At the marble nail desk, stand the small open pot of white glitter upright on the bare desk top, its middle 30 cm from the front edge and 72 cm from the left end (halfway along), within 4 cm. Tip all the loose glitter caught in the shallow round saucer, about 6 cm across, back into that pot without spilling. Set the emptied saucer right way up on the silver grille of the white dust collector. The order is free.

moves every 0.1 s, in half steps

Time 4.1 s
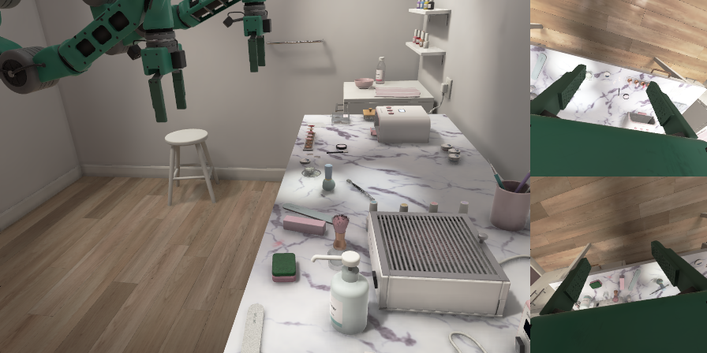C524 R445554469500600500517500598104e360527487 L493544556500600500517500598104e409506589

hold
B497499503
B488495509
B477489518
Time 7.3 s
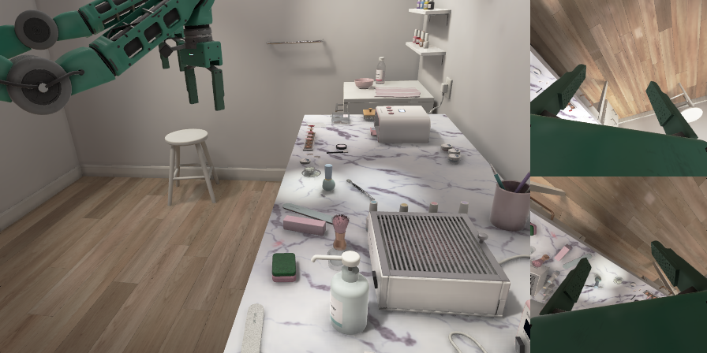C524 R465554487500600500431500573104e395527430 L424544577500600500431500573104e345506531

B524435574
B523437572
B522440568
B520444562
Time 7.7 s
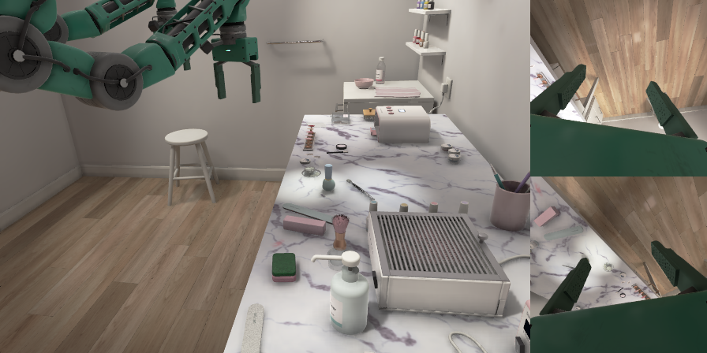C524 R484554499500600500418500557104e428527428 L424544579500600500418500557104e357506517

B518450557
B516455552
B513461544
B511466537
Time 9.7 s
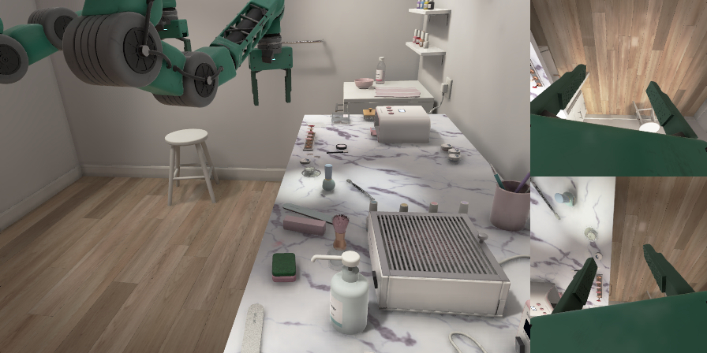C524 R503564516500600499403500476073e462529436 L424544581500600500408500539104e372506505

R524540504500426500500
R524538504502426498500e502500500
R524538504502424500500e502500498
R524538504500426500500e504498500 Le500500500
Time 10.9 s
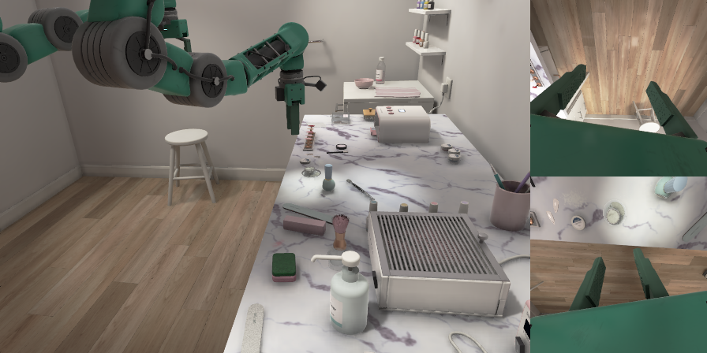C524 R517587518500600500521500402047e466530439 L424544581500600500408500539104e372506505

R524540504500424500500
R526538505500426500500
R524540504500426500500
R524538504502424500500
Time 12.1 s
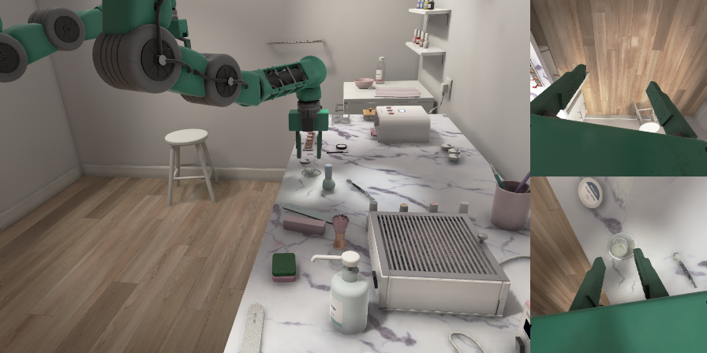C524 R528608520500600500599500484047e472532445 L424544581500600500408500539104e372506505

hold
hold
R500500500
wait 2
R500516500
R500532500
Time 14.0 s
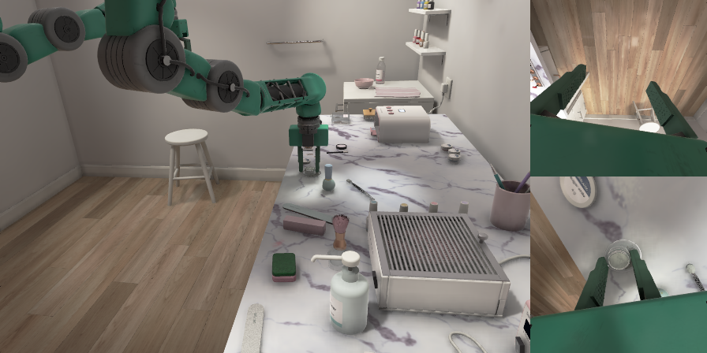C524 R528619520500600500599500485035e473535446 L424544581500600500408500539104e372506505

hold
hold
R500500500500500500492
R500498500
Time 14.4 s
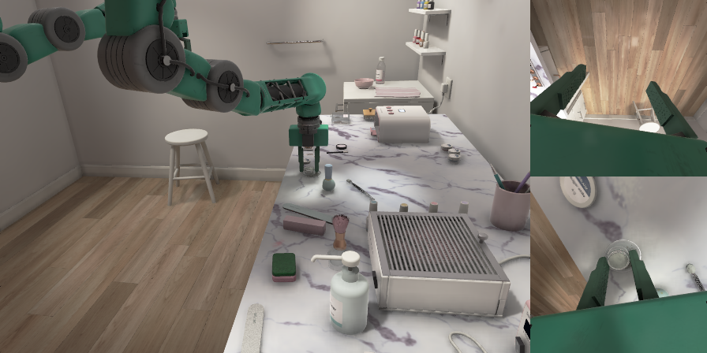C524 R528619520500600500599500485034e473535446 L424544581500600500408500539104e372506505

R500492500
R500484500
R500478500
R500474500
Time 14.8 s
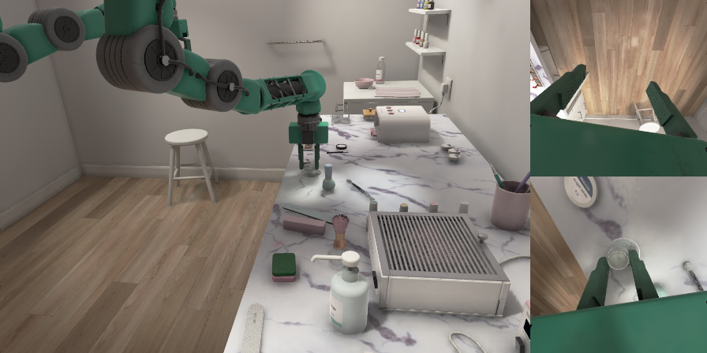C524 R528616520500600500599500485034e473534446 L424544581500600500408500539104e372506505

R500478500
R500484500
R500492500
hold
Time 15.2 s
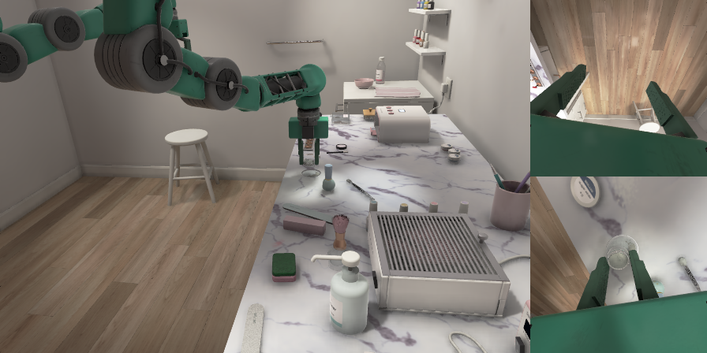C524 R528613520500600500599500485034e472533445 L424544581500600500408500539104e372506505

hold
hold
R521500492
R544500484
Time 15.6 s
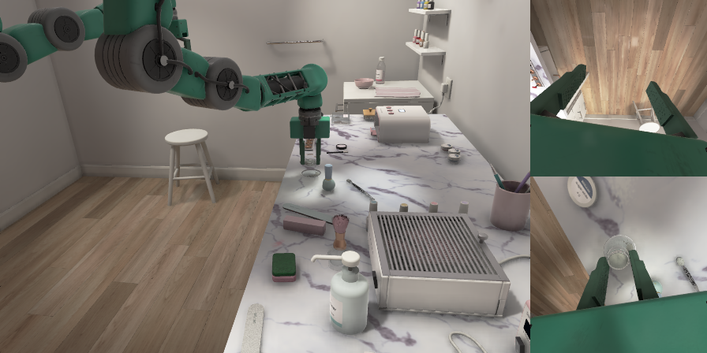C524 R530613519500600500599500485034e473533445 L423544581500600500408500539104e372506505

R567498474
R579498470
R592498467
R598500463
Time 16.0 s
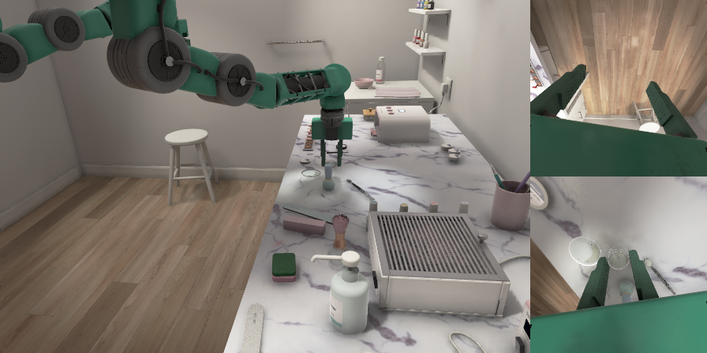C524 R546613513500600500599500485034e479532447 L423544581500600500408500539104e372506505

R602498462
R602498460
R602500462
R600500464
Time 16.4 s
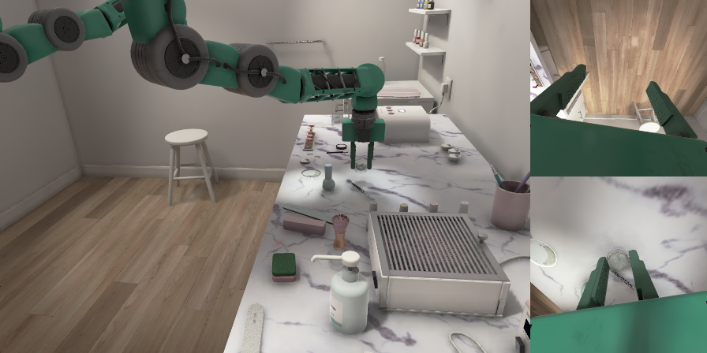C524 R566613506500600500599500485034e491529450 L424544581500600500408500539104e372506505

R592500465500502500500
R579504470e556492507 Le500498500
R556518479
R531532487
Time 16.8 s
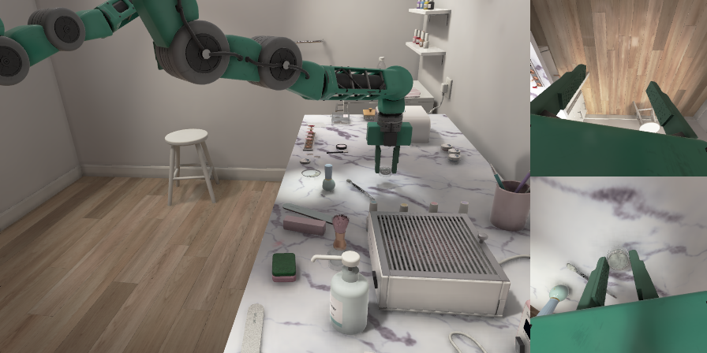C524 R580615500499600500599501484034e503526452 L424544580500600500408500539104e372506505

R513532495
R504526498
R500514500
hold
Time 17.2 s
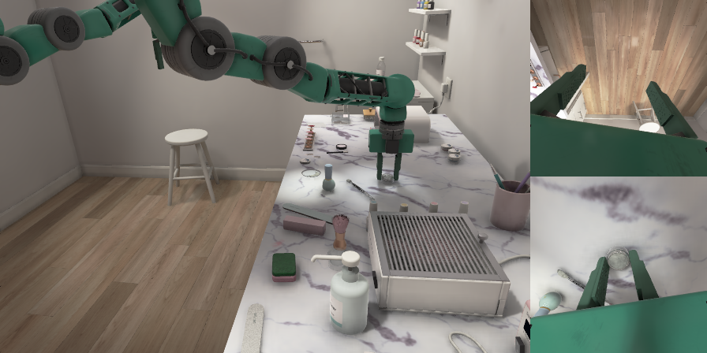C524 R581619500500600500599500484034e505526453 L424544581500600500408500539104e372506505

hold
R500500500
hold
R500500500500500500512
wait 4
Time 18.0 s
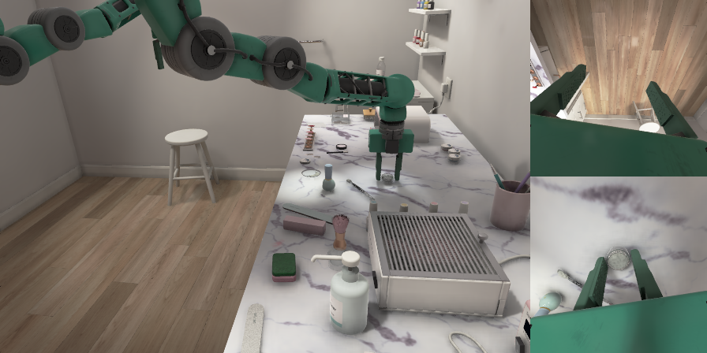C524 R581619500500600500599500484043e505526453 L424544581500600500408500539104e372506505

hold
hold
hold
R500488500
R500468500
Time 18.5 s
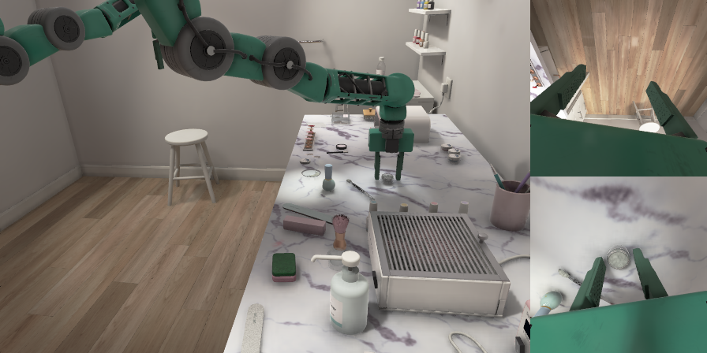C524 R581618500500600500599500484046e505526453 L424544581500600500408500539104e372506505

R483456504496498500520
R454462514490494501500
R421480524482490500500
R400496532476486502500
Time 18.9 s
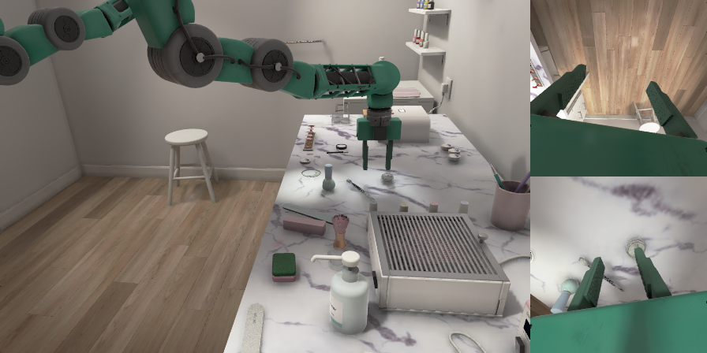C524 R571611503500600492599499489054e498527453 L424544581500600500408500539104e372506505

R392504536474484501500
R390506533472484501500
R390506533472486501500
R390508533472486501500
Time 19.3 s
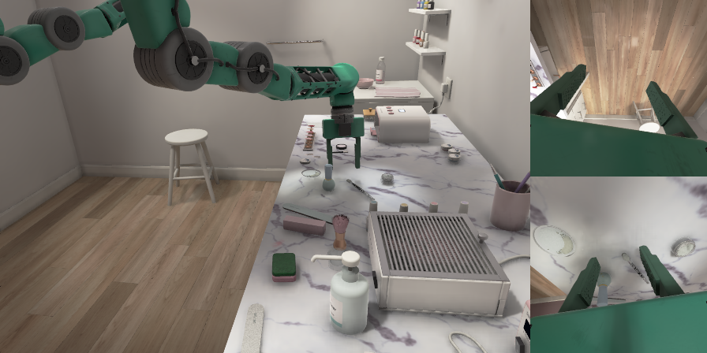C524 R550612510502597474600498499066e488528457 L423544581500600500408500539104e372506505

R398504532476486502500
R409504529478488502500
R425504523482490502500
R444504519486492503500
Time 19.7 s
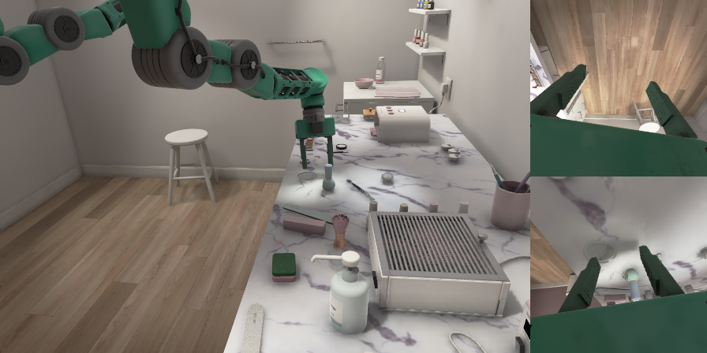C524 R533613515504592461600499507066e482527463 L423544581500600500408500539104e372506505

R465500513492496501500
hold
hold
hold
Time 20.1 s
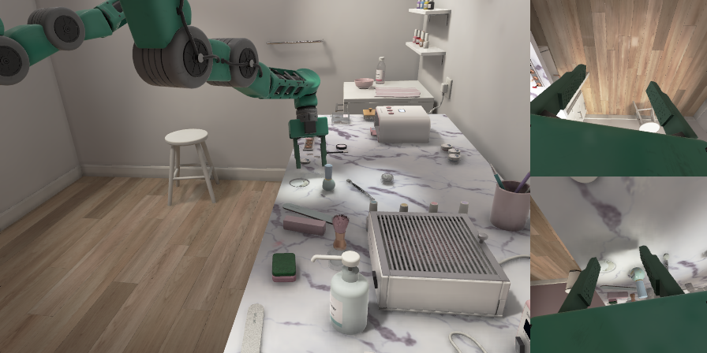C524 R530613516504591458600499509066e481527465 L424544581500600500408500539104e372506505

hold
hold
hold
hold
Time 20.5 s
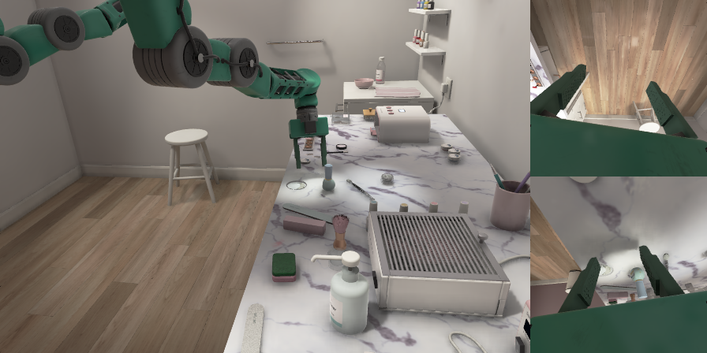C524 R530613516504591459600500509066e481527465 L424544581500600500408500539104e372506505

hold
R495500489498490500500
R488500477498478500500e475522467 Le500498500
R479502464500468502500
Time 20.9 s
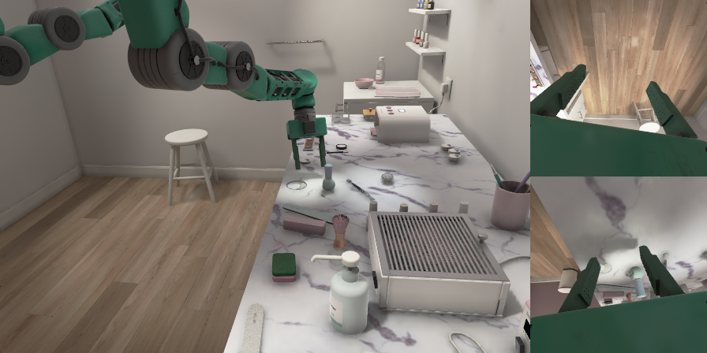C524 R529613513508591459598500518066e479528463 L424544581500600500408500539104e372506505

R476502457500462502500
R475500451500458500500
R473500449498456500500
R471502447498460500500
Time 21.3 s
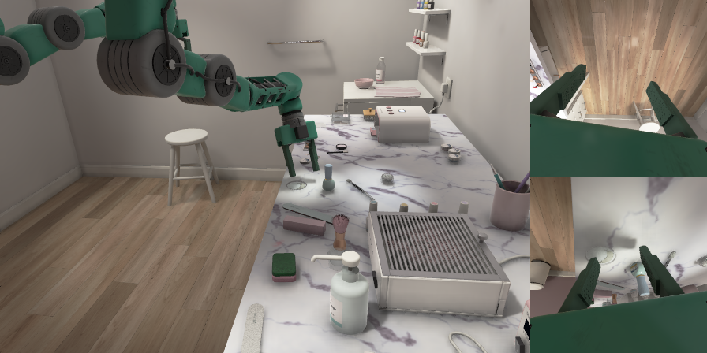C524 R523613504518591462590500545066e470532449 L423544581500600500408500539104e372506505

R472502453498466500500
R478500462500476500500
R485500472500484500500
R491500485500490500500
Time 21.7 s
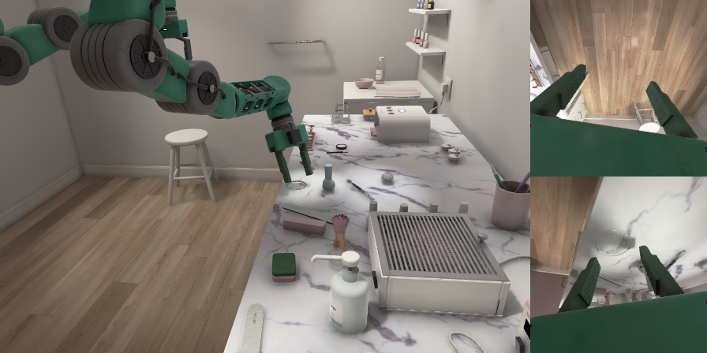C524 R519613497525591466581500558066e463533437 L424544581500600500408500539104e372506505

R496500496
hold
hold
hold
hold
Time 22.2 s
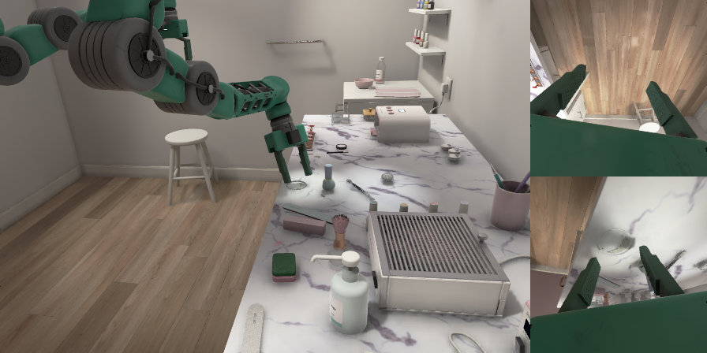C524 R519613497525591466581500559066e462533436 L424544581500600500408500539104e372506505

R500502500
R500506500
R498508500
R498510500
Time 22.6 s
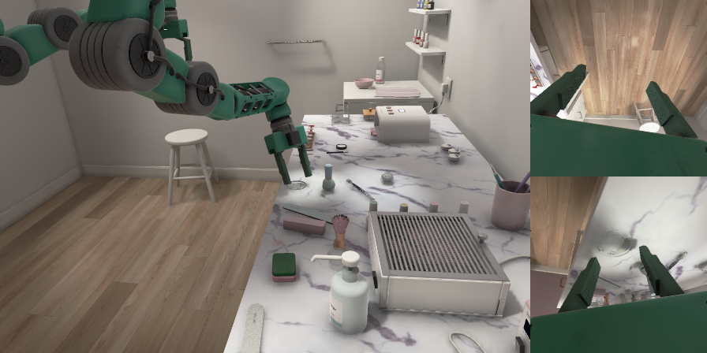C524 R519614497525591466581500559066e462534436 L424544581500600500408500539104e372506505

R498510502
R500510502
R500510502
R500510500
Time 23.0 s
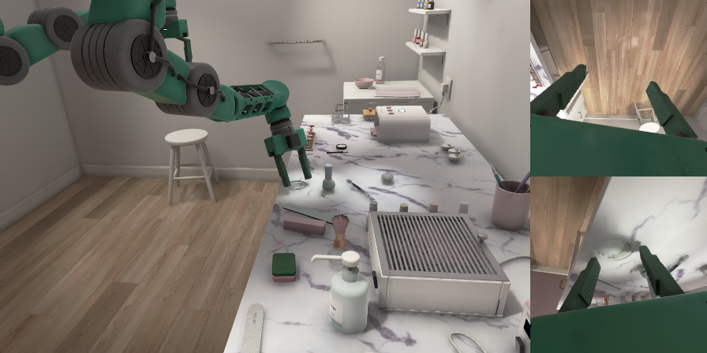C524 R519617497525591466581500559066e463534437 L424544581500600500408500539104e372506505

R498508500
R498506500
R500506500498500500500
R500506500
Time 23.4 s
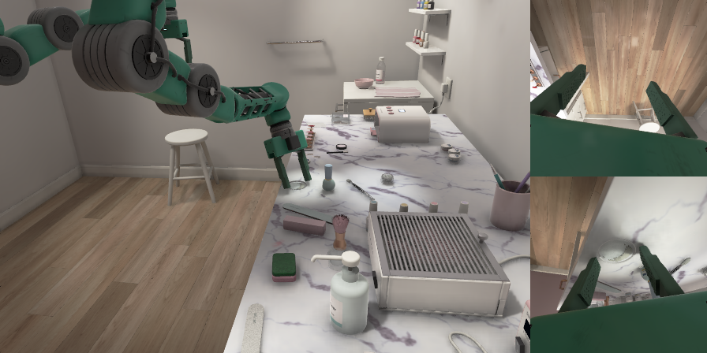C524 R519618497525590465581501559066e463535437 L424544581500600500408500539104e372506505

R500508500
R500508500
R500506500
R500500500
hold
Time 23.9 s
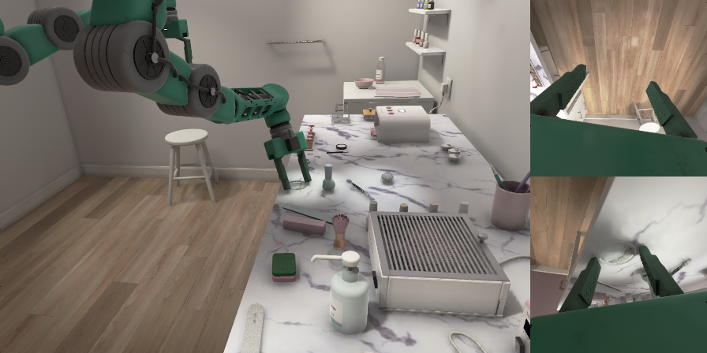C524 R519618497525590465581500559066e463535438 L424544581500600500408500539104e372506505

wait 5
R500502500500500500486
hold
hold
hold
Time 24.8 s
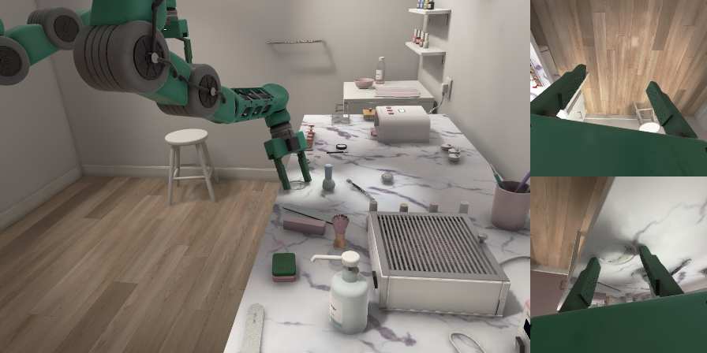C524 R519619497525590465581500559064e463535438 L424544581500600500408500539104e372506505

hold
hold
hold
R500500500500500500492
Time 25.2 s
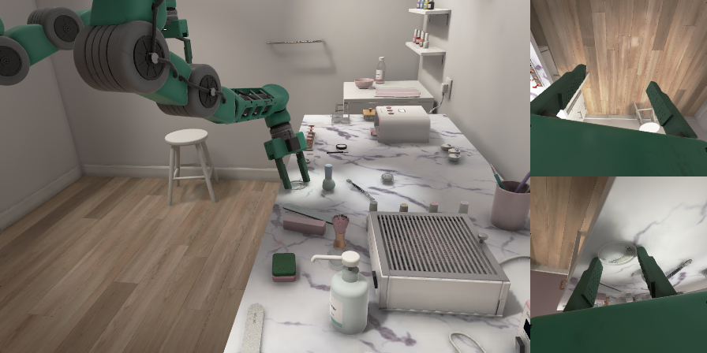C524 R519619497525590465581501559057e463535438 L424544581500600500408500539104e372506505

hold
R500496500
R500490500
R500484500
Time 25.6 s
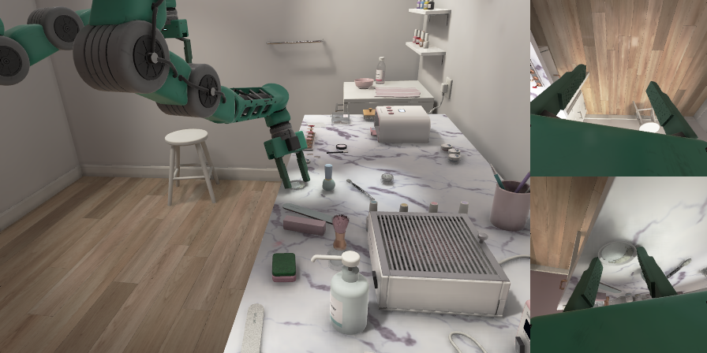C524 R519618497525590465581501559057e463535438 L424544581500600500408500539104e372506505

R500480500
R500480498
R500478500
R500482500
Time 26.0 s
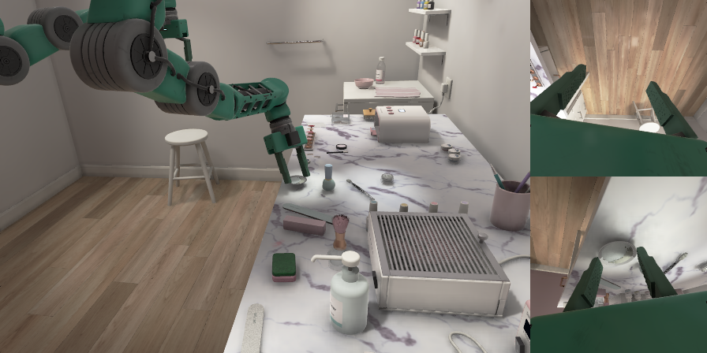C524 R519614497525590465581501559057e463534437 L424544581500600500408500539104e372506505

R500486500
hold
hold
hold
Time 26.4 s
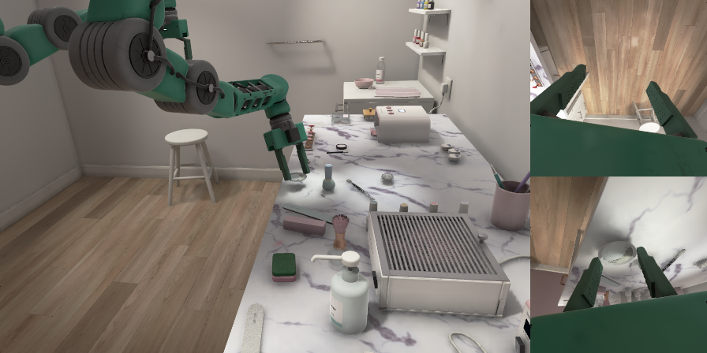C524 R519612497525590465581501559057e462533437 L424544581500600500408500539104e372506505

R513498507502510498500
R528494517506522497500
R545490529509534495500
R555488534511542495500
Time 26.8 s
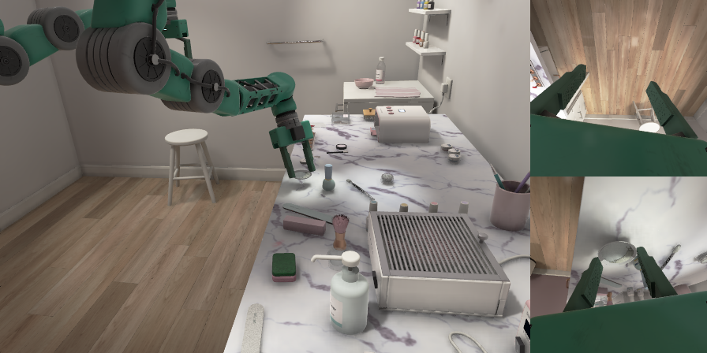C524 R523611500522591465588497548057e466533441 L424544581500600500408500539104e372506505

R569488539513552493500
R580486540513560489500
R587484537515564489500
R588486527515566489500
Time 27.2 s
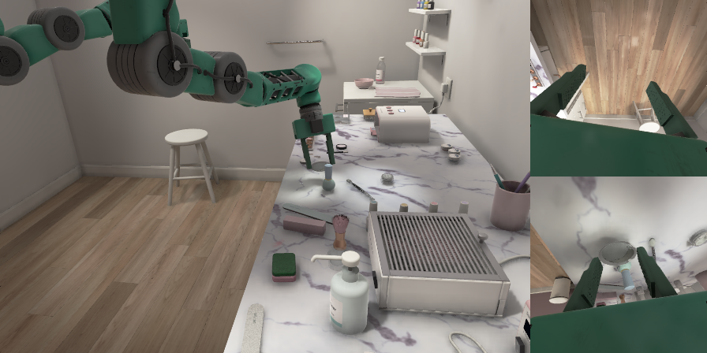C524 R538609507513593465599490511057e477531453 L424544581500600500408500539104e372506505

R581490514515566487500
R572492503515566487500
R567494496517566488500
R569494491517566490500
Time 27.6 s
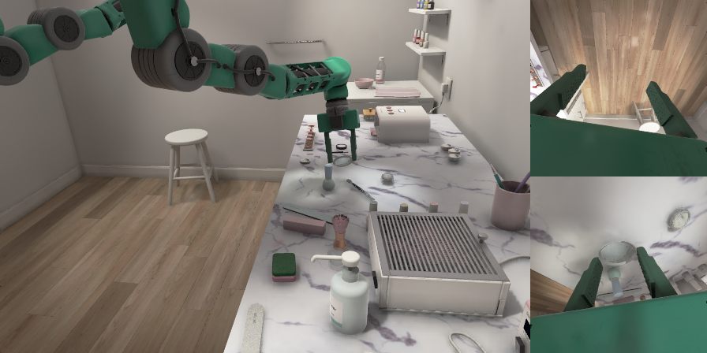C524 R553607509506595471592483465057e487529458 L423544581500600500408500539104e372506505

R572496487515566489500
R570496483515566489500
R566498482515566487500
R566500482515568487500
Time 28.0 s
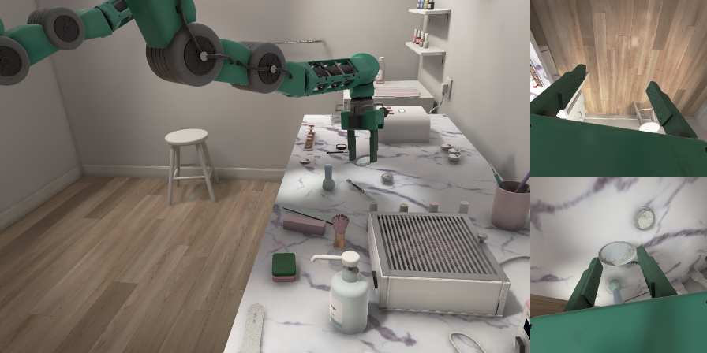C524 R567606506501598479565484426057e496529457 L424544581500600500408500539104e372506505

R570504481515568489500
R576506479515566489500
R575510477515564489500
R568512479513558489500
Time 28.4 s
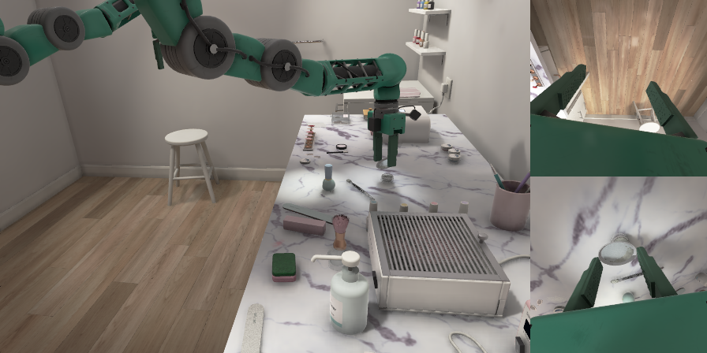C524 R581608502501599489525489404057e504527456 L424544581500600500408500539104e372506505

R556514481511550491500
R546512486509542491500
R533508489507532493500
R523506492507522495500
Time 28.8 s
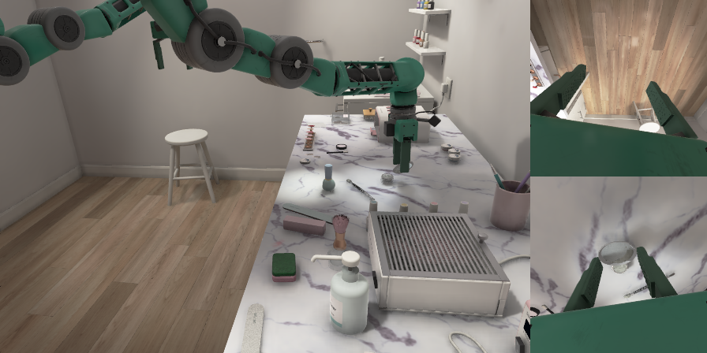C524 R590610499504600494495494400057e509526454 L424544581500600500408500539104e372506505

R515502495504512498500
hold
hold
hold
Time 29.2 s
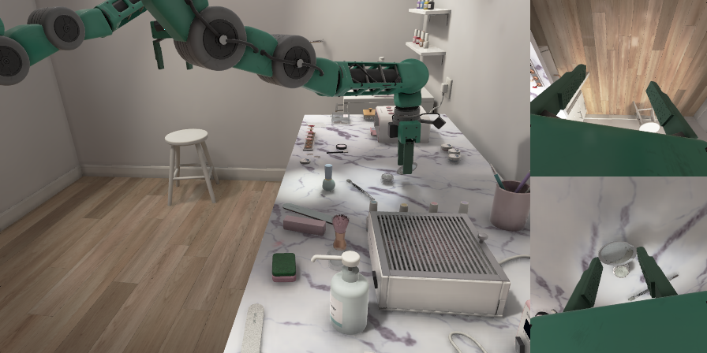C524 R592610498504600496490496401057e510526454 L424544581500600500408500539104e372506505

hold
hold
R498498504497498492500
R493498507496498481500
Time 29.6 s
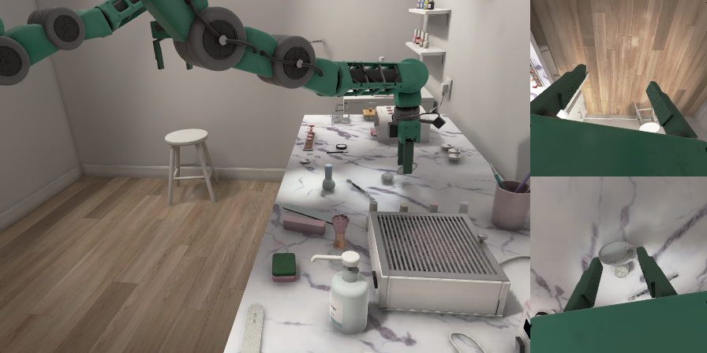C524 R592610498506600495490496401057e509527454 L424544581500600500408500539104e372506505

R485500513494500477500
R483500514494500475500
R484496517496500476500
R484496517496500476500
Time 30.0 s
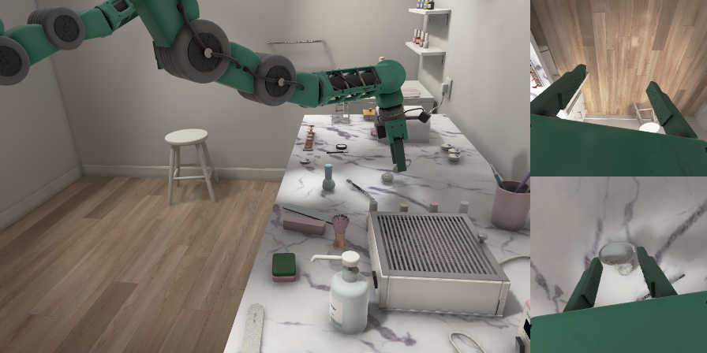C524 R589609501522597492490494401057e499535452 L424544581500600500408500539104e372506505

R483498512494498477500
R487498509492496477500
R489498505490494479500
R490500503488492481500
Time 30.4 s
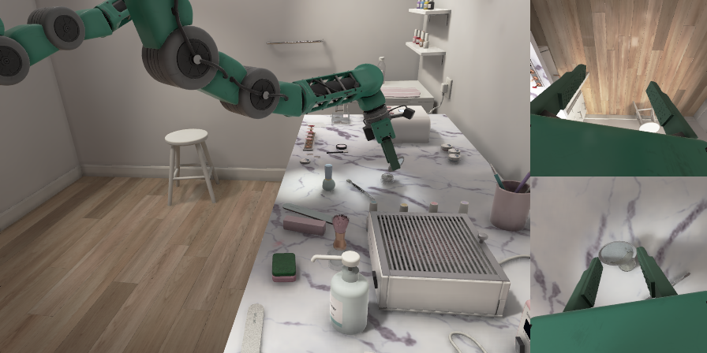C524 R586609503536592488491491401057e490540451 L424544581500600500408500539104e372506505

R494498501484488482500
R494498501481488484500
R496498500481488484500
R498498500481488486500
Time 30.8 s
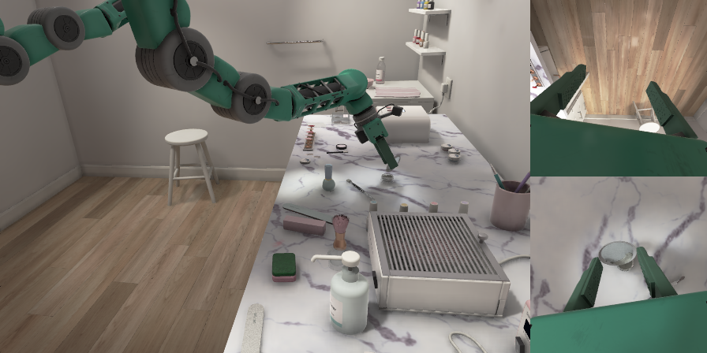C524 R585609503548586482497481402057e486542451 L424544581500600500408500539104e372506505

R498500498479488488500
R498500498479490488500
R498498498479490488500
R498498498479490488500
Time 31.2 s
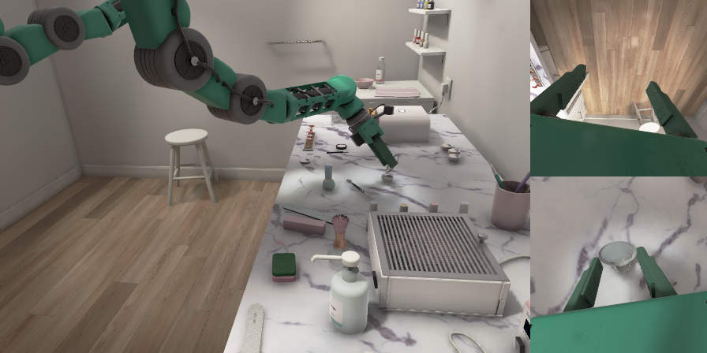C524 R585609503556578474502467406057e484543452 L424544581500600500408500539104e372506505

R498498498479490488500
R498498498481492490500
R498498498481492490500
R498498498481492490500
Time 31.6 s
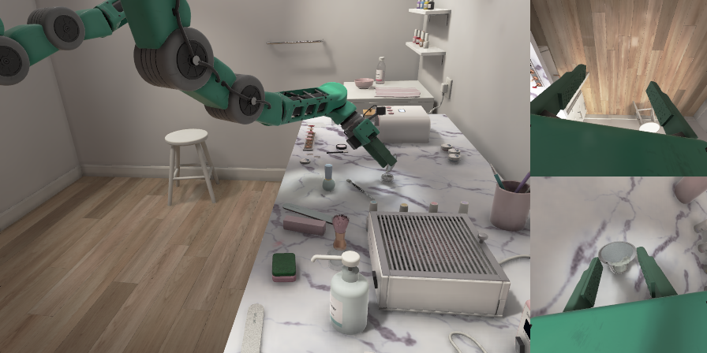C524 R584608502563570468505455411057e483543454 L424544581500600500408500539104e372506505

R498498500481492490500
R498498502483494492500
R500498500483496492500
R500498498485496492500
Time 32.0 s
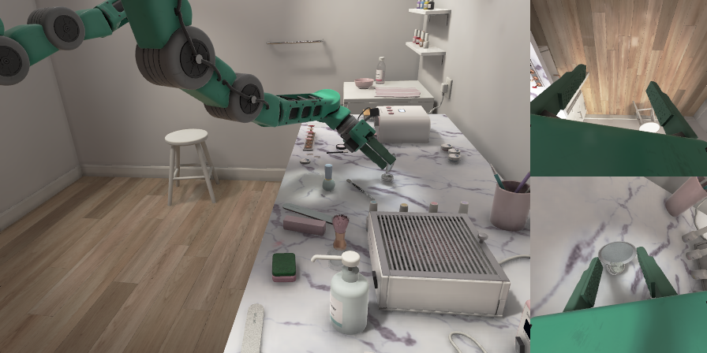C524 R584608502569562462506444418057e483543456 L424544581500600500408500539104e372506505

R500498498487496493500
R498500498488496495500
R498500498491498493500
R500498500493498493500
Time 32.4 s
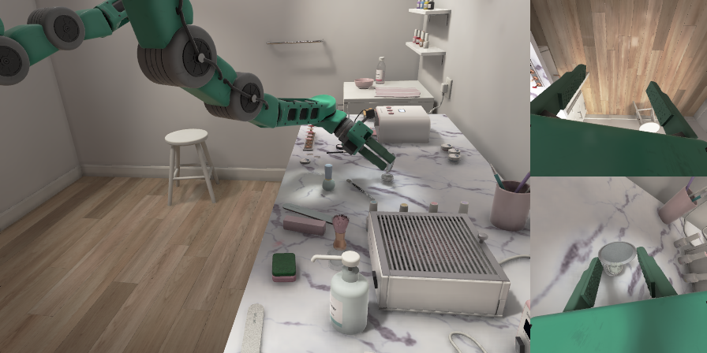C524 R584608502572556459505437423057e483543457 L424544581500600500408500539104e372506505

R500500498499500492500
R500500498505502490500
R498502496511502487500
R498500496515504485500
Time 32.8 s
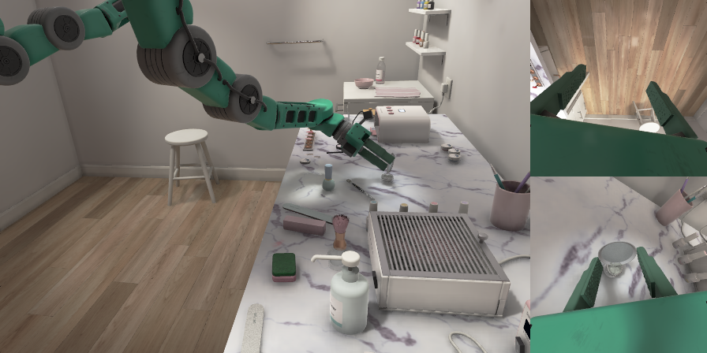C524 R584607501576552460500438421057e481544456 L424544581500600500408500539104e372506505

R498500496517504486500
R498498496517504486500
R498500496515502485500
R496500498514502483500
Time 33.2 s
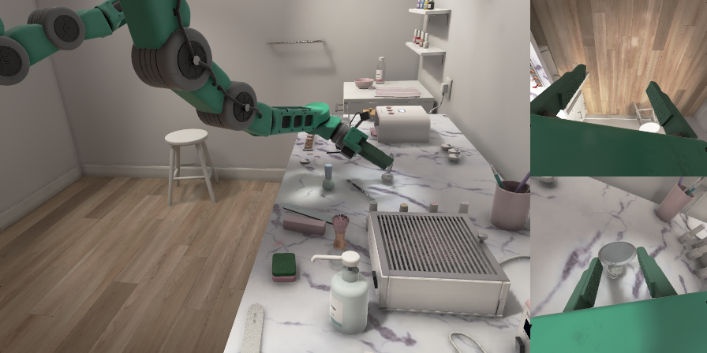C524 R584607500580548464493448415057e479547452 L424544581500600500408500539104e372506505

R496500498508500483500
R496498500504500482500
R498498500500500482500
R498496500498500482500
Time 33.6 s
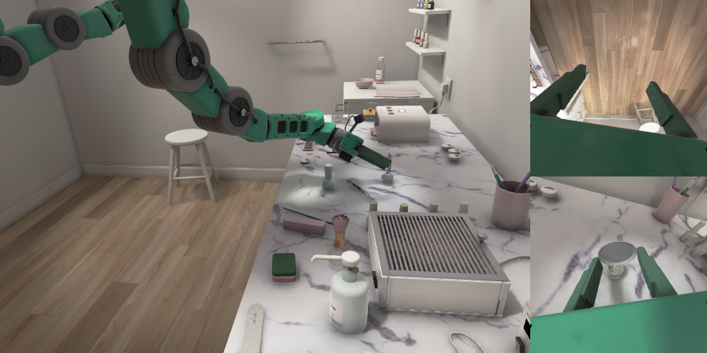C524 R583607500585540465486453413057e477548451 L424544581500600500408500539104e372506505

R496496500498500482500
R496494502498500484500
hold
hold
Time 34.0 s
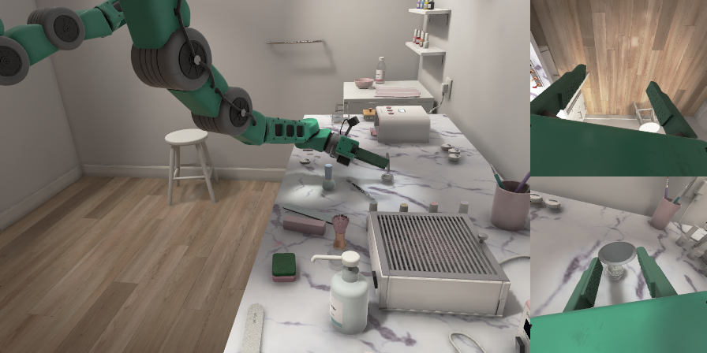C524 R582606500588531465482453414057e476549452 L423544581500600500408500539104e372506505

hold
hold
hold
hold
hold
